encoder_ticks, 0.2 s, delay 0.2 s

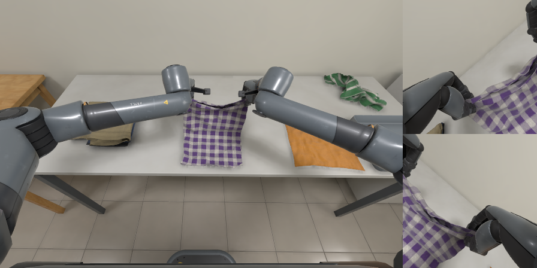R joints 46 58 -56 105 34 -59 60, 660 -181 990, 11 1 -99, 99 6 11, 0, tips 17 40 122, 24 56 124, 6 55 123, -13 51 121. L joints 65 43 -74 96 33 -64 74, 671 47 990, 10 0 -99, -99 7 -10, 0, tips 15 -37 124, 24 -50 125, 6 -51 125, -13 -48 121. Torso joints 716. Base. Head 0 52. Camera 127 0 1464, 62 0 -78, 0 -100 0
2574,2710,1410,3243,2433,1371,2733,0,17,40,122,24,56,124,6,55,123,-13,51,121,2782,2542,1208,3143,2424,1316,2894,0,15,-37,124,24,-50,125,6,-51,125,-13,-48,121,716,0,0,2048,2048,2636

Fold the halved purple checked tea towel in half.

2459,2728,1423,3308,2205,1438,2850,0,18,51,118,23,48,121,6,54,122,-13,51,121,2704,2573,1186,3218,2200,1329,3012,0,18,-57,117,23,-38,120,6,-43,121,-13,-48,121,716,0,0,2048,2046,2636
